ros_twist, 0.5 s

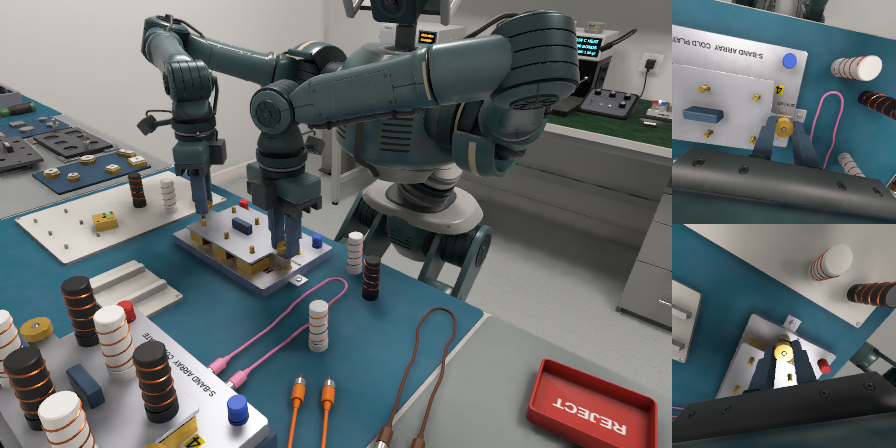R 416 -139 60, 0 0 -100, -75 -66 0, 23. L 414 66 59, -1 0 -100, 5 100 0, 23. Base. Camera 823 506 430, -67 -56 -49, -65 76 3

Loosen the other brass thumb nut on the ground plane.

right_twist: {linear: {x: 0.000, y: 0.002, z: 0.000}, angular: {x: 0.00, y: 0.00, z: 2.09}}
right_gripper: {position: 0.000}
left_twist: {linear: {x: -0.002, y: 0.000, z: -0.002}, angular: {x: 0.00, y: 0.01, z: 2.08}}
left_gripper: {position: 0.000}
cmd_vel: {linear: {x: 0.000, y: 0.000}, angular: {z: 0.000}}
